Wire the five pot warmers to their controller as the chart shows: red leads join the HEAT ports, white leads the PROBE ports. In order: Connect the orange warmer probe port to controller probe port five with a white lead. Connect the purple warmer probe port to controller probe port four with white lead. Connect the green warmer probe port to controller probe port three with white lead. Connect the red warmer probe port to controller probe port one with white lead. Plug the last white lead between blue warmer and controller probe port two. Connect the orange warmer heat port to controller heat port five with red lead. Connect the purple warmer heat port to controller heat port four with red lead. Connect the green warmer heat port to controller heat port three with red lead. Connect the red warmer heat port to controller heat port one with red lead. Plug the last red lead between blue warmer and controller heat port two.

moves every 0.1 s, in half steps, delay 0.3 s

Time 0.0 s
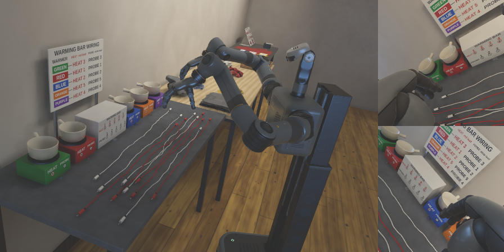C524 R520623677501600500400501499096t517487622i529606624m506607625r482607621e619599724 L505619563500600500600500502096t517513622i529394623m506393625r482393621e576612497

hold
R500494500 L500494500
R500480500e500482500 L500480500e500482500
R500464500e500464500 L500464500e500464500
R502454498e498458500 L502452500e500456500
R502454498e496462499 L502452498e500458502
R500458500e498466500 L500458500e500462502
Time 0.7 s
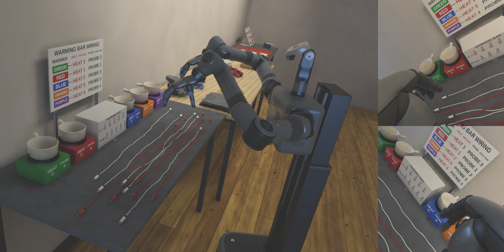C524 R520618677501600500400501499096t517487622i529606624m506607625r482607621e619595724 L505614563500600500600500502096t517513622i529394623m506393625r482393621e575608497

R500468500e500468500 L500468500e500468500
R500476500e504464501 L500478500e503472496
R500488500e506472501 L500490500e503480496
hold
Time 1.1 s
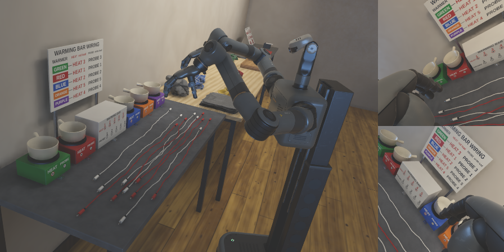C524 R520609677501600500400501499096t517487622i529606624m506607625r482607621e618587724 L505605563500600500600500502096t517513622i529394623m506393625r482393621e575599497

hold
hold
hold
L500498500 B500500502
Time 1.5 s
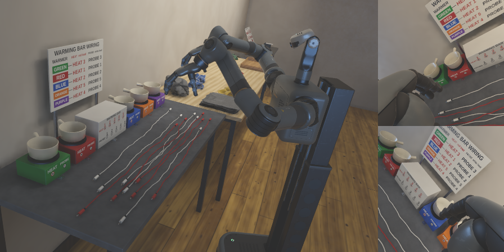C524 R520608677501600500400501499096t517487622i529606623m506607625r482607621e619584724 L505604563500600500600500502096t517513622i529394623m506393625r482393621e576597497

B500500511
B500500528
R499500496 L501500496 B500500546
B500500558
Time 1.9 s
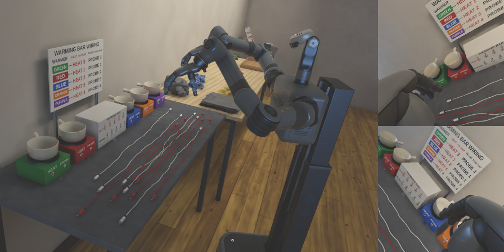C524 R519608676501600499400501498096t517487622i529606623m506607625r482607621e618584723 L505604562500600500600500503096t517513622i529394623m506393625r482393621e576597496

L500502490 B500500563
R501498496 L501500494 B500500562
B500500556
B500500545
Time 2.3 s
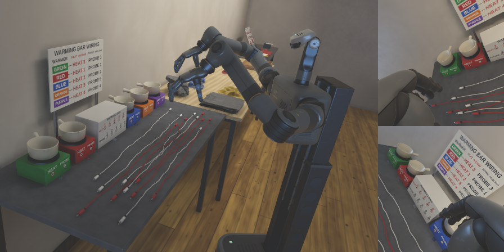C524 R508608653501600500402501482096t517487622i529606623m506607625r482607621e598584717 L513604538500600500598500519096t517513622i529394623m506393625r482393621e594597485

L501498506 B500500528
R499500504 B501500510
R499500506 L497500505 B508500500
B519500498
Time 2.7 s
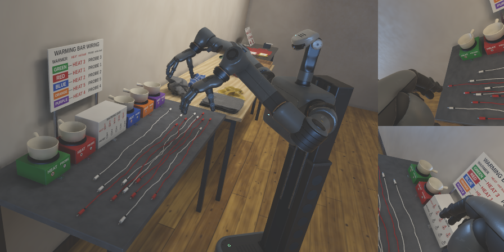C524 R503608632501600500405501468096t517487622i529606623m506607625r482607621e582584708 L524604520500600500595500532096t517513622i529394623m506393625r482393621e611597478

B531500499
B543500500
B551500501
L493504494 B557500501
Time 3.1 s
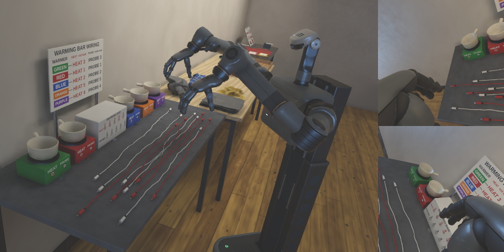C524 R494607630500600500405500468096t517487622i529606623m506607625r482607621e575584706 L515603518499600499595501532096t517513622i529394623m506393625r482393621e603597476

B560500501
B560500501
B557500500
B552500500
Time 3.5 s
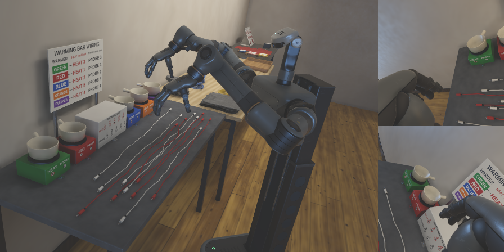C524 R472608622501600500405501468096t517487622i529606623m506607625r482607621e552584698 L493604510500600500595500532096t517513622i529394623m506393625r482393621e581597468

R504498501 B544500500
B533500501
B521500500
hold
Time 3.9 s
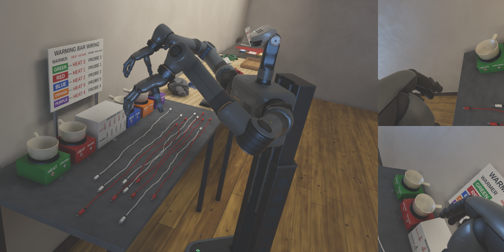C524 R448608614501600500405501468096t517487622i529606623m506607625r482607621e530584690 L469604501500600500595500533096t517513622i529394623m506393625r482393621e559597461

B501500493
B499500482
B500500468
R495502503 L495502503 B500500455
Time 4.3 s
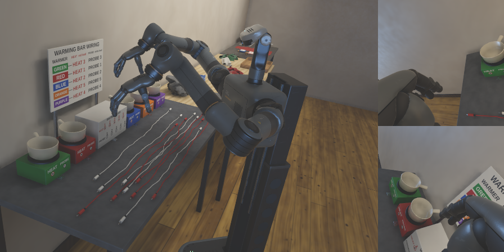C524 R445608614501600500405501468096t517487622i529606623m506607625r482607621e525584689 L466604501500600500595500532096t517513622i529394623m506393625r482393621e553597460

R495504505 L493502505 B500500445
L497500505 B500500437
B500500431
L505498503 B500500427
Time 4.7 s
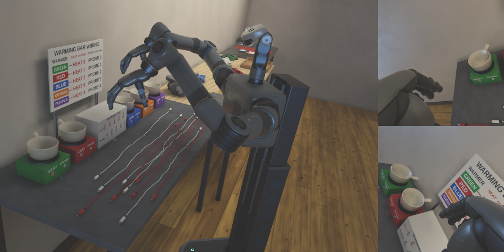C524 R450608632501600500402501481096t517487622i529606623m506607625r482607621e540583697 L456604518500600500598500520096t517513622i529394623m506393625r482393621e538597466

R502498500 B500500425
R500500502 B500500425
L498500500 B500500426
B500500431
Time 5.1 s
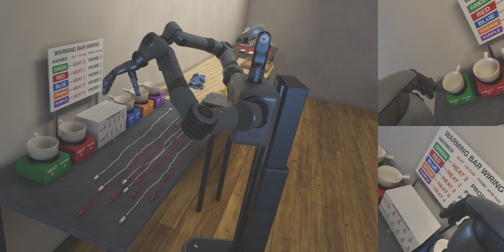C524 R466608662501600499400501502096t517487622i529606623m506607625r482607621e567583705 L447604550500600500600500498096t517513622i529394623m506393625r482393621e515597481

B500500438
B500500447
R499498496 L501500496 B500500458
L499500496 B500500470
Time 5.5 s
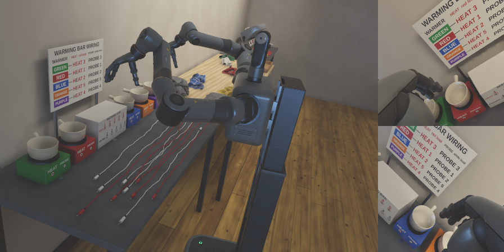C524 R488608690501600499403501525096t517487622i529606623m506607625r482607621e594583708 L443604585500600500597500475096t517513622i529394623m506393625r482393621e495597500

R497500495 B500500483
L499500496
L499500494
hold
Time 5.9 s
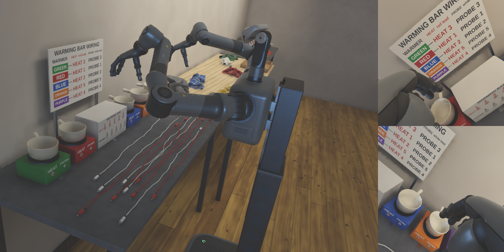C524 R497608698500600499406501533096t517487622i529606623m506607625r482607621e606583708 L444604597500600500595500468096t517513622i529394623m506393625r482393621e487597510

hold
R500500500
hold
hold
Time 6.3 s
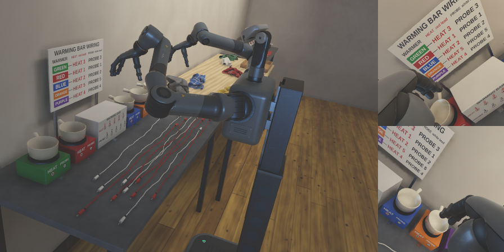C524 R496608697501600499406501533096t517487622i529606623m506607625r482607621e606584708 L444604596500600500595500468096t517513622i529394623m506393625r482393621e488597509

hold
hold
Lm500503500
Lm500519498r501513502
Lm500547484r504545493
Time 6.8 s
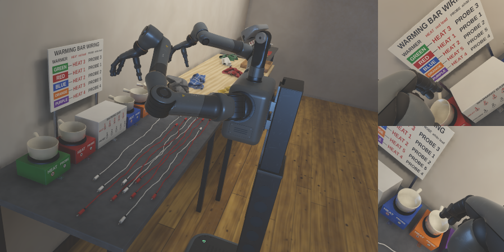C524 R496608697501600499406501533096t517487622i529606623m506607625r482607621e605584708 L444604596500600500595500468096t517513622i529394623m506393625r482393621e488597509

Li500501500m500555461r505560469
Lm500539456r503547451
Lm500515468r501521456
hold
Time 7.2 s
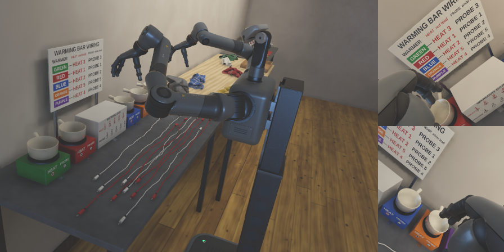C524 R496608698501600499406501533096t517487622i529606623m506607625r482607621e605584708 L444604596500600500595500468084t517513622i529394624m506430616r485426619e488597509

Lr500501491
hold
hold
L497496504504500503500
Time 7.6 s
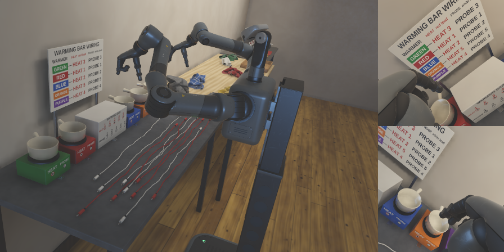C524 R496608698501600499406501533096t517487622i529606623m506607625r482607621e606584708 L444604596500600500595500468071t517513622i529395624m506456575r487460568e488597509

L492490511507500507500
L487486516509500514500
L481478523512500519500e503492495
L480472529516502522500e503488496
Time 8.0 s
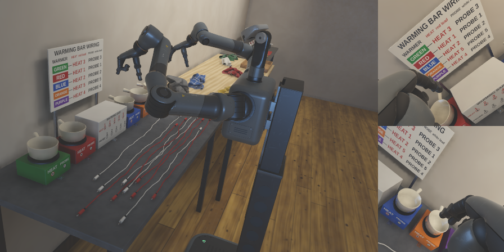C524 R496608698501600499406501533096t517487622i529606623m506607625r482607621e606584708 L443603597497600502595503468071t517513622i529395624m506456575r487460567e488597509

L477464532519504526500e500498498
L480458537522506531500e501500496
L481452541524510533500e503494495
L485446544523514537500e503494495
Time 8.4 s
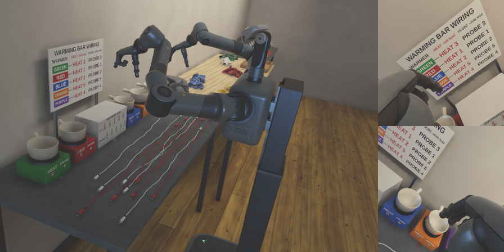C524 R496608698501600499406501533096t517487622i529606623m506607625r482607621e606583708 L438597602483598512593520468071t517513622i529395624m506456575r487460567e488596509

L490442547523518539500e503494496
L496442550520524541500e506488491
L500446549515528544500e506488491
L509450547511532545500e504496493
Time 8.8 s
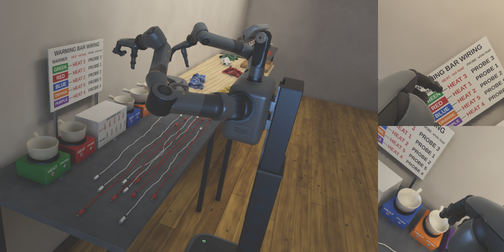C524 R496608698501600499406501533096t517487622i529606623m506607625r482607621e606583708 L434586612461587529581548466071t517513622i529395623m506456575r487460567e488594509

L515460546505536544500e504496493
L522474543499538545500e506490491
L528486541495542544500e506492491
L535502538489546545500e506492491
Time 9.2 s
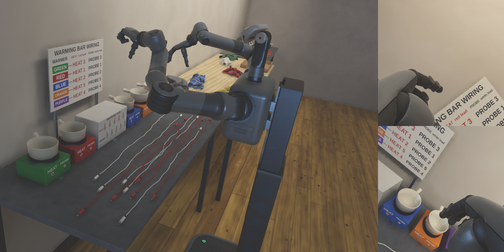C524 R496608698501600499406501533096t517487622i529606623m506607625r482607621e606584708 L434574624444568548552574456071t517513622i529395623m506456575r487460567e489592507

L541520531481546543500e506492491
L546540524475548542500e506492491
L550560514469550541500
L551580502464550537500e508488489
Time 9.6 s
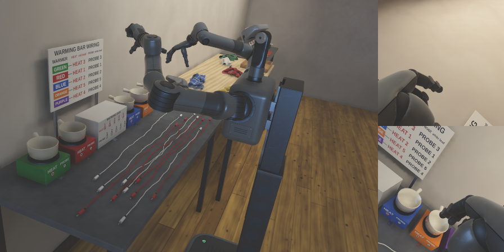C524 R496608698501600499406501533096t517487622i529606623m506607625r482607621e606584708 L441572633442552562508580441071t517513622i529395623m506456575r487460567e491590505

L549598490458550534500e505492495
L544616474450550533500e505490495
L537626457445550530500e505488497
L529632437441550527500e505488497
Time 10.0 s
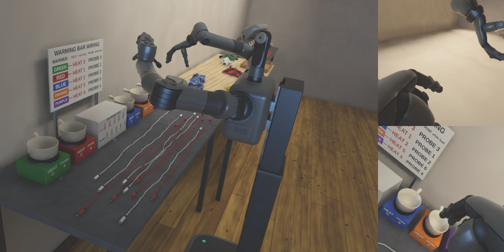C524 R496608698501600499406501533096t517487622i529606623m506607625r482607621e606584708 L453586636450552569462559429071t517513622i529395623m506456575r487460567e492588503

L523634417438548524500e504488499
L514628401435544519500
L503620386433540517500
L497606375432538513500
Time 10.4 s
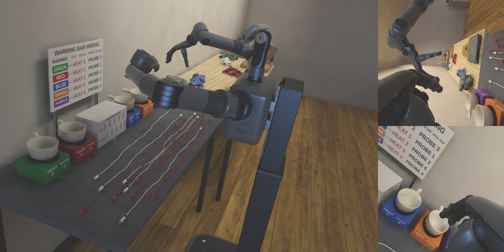C524 R496608698501600499406501533096t517487622i529606623m506607625r482607621e606584708 L462619622462572558424511436071t517513622i529395623m506456575r487460567e493586502

L493590366433534507500
L489574363434528503500
L487556363436524501500
L486538367439520498500
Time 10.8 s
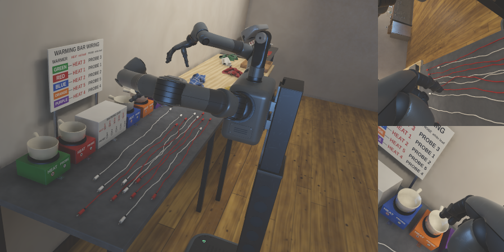C524 R496608698501600499406501533096t517487622i529606623m506607625r482607621e606584708 L462641598467589532410480460071t517513622i529395623m506456575r487460567e495583501

L488522377444516497500
L490512390448512495500
L492504400454510495500
L493496415460508494500
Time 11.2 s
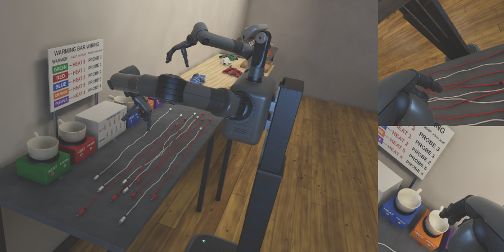C524 R496608697501600499406501533096t517487622i529606623m506607625r482607621e606584708 L460652567469595496406469488071t517513622i529395623m506456575r487460567e496581501

L494492429466504495500
L497492444470502496500
L498492459478502496500
L499494473486502497500
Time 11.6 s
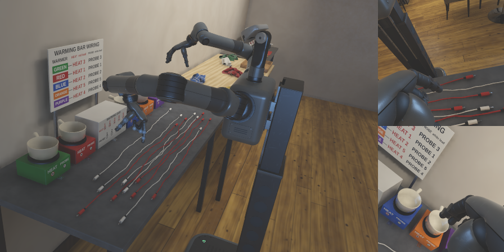C524 R496608698501600499406501533096t517487622i529606623m506607625r482607621e606584708 L458652545472590468404472505071t517513622i529395623m506456575r487460567e496580500

L498496487492500498500
hold
L500500500
hold
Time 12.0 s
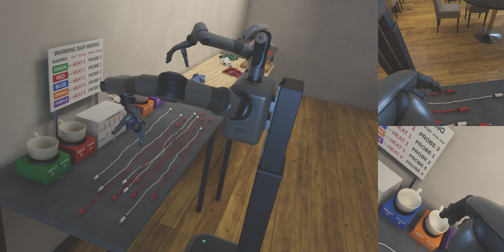C524 R496608698501600499406501533096t517487622i529606623m506607625r482607621e606584708 L458651537474586456404475510071t517513622i529395623m506456575r487460567e496580501

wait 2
Rm500491501r500497501
Rm500466493r502477499
Ri500499500m500445472r505443481
Rm500451458r504441456
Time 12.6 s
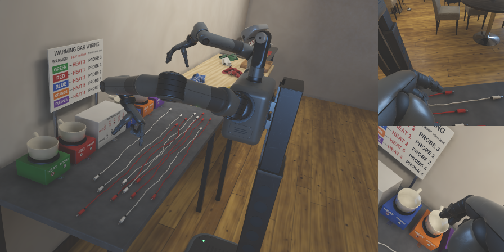C524 R496608698501600499406501533096t517487622i529606623m506605625r482606621e606584708 L458650537474586455403476510071t517513622i529395623m506456575r487460567e496580501

Rm500474463r502463451
hold
Rm500497492
Rm500499495r500500494
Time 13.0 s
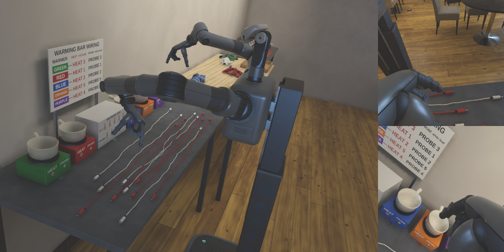C524 R496608698501600499406501533072t517487622i529605624m506546585r487541581e606584708 L458650537474586455403476510071t517513622i529395623m506456575r487460567e496580501

Rm500500496
R496498501502500502500
R489494506503498507500
R481488512506498511500
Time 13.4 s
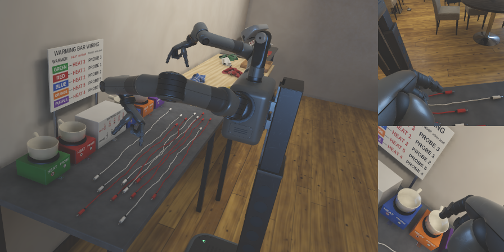C524 R496608698501600499406501533071t517487622i529605624m506544576r487540567e606584708 L458651537474586455403476510071t517513622i529395623m506456575r487460567e496580501

R472482519509496516500
R461476521514494523500e496502501
R454468523517492528500e498496500
R450460526520490531500e498496500
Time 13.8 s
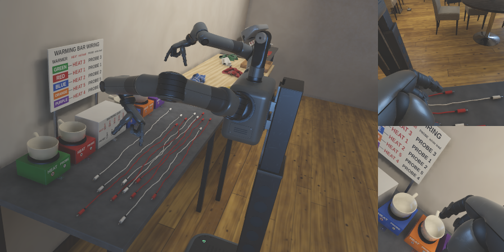C524 R492605700493600503405492531071t517487622i529605624m506544575r487540567e605585709 L458650537474586455403476510071t517513622i529395623m506456575r487460567e496580501

R446454526526486534500e496500501
R445448519531482537500e496502501
R446444515537478538500e496502501
R448440506541474539500e493504503
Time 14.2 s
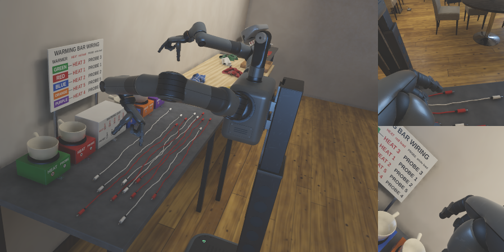C524 R480597706470594517408467520071t517487622i529605624m506544575r487540567e603585709 L458651537474586455403476510071t517513622i529395623m506456575r487460567e496580501

R451440492547468538500e491502502
R455448479552462535500e491502502
R461458463557458532500e485506503
R465476452560454527500e485506503
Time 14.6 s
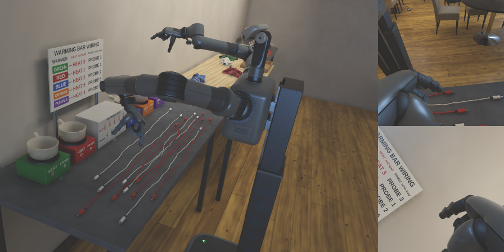C524 R467583708441573534420441488071t517487622i529605624m506544575r487540567e601585710 L458650537474586455403476510071t517513622i529395623m506456575r487460567e496580501

R471498441563450521500e483502503
R477522434569446514500
R483554433571444504500
R490582437572444496500
